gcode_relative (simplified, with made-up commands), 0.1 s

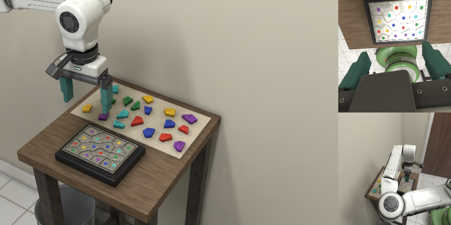R 565 -225 191, 0 0 -100, -29 -96 0, 94. Base. Camera -245 -476 836, 78 5 -63, 10 -99 4

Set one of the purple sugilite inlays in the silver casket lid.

G91 G1 X4.9 Y0.4 Z-3.4 A0.3 B-0.3 C-0.1 S78.0
